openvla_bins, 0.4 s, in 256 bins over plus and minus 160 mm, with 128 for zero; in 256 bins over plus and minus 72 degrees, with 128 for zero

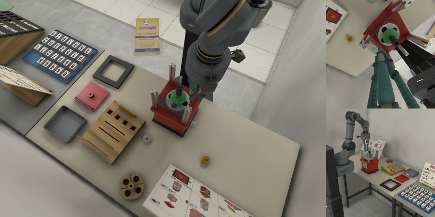R 109 -45 578, 2 40 92, -86 -46 22, 18. Base. Camera 754, -1 -41 -91

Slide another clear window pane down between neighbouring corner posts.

125 118 104 128 130 132 50 128 128 128
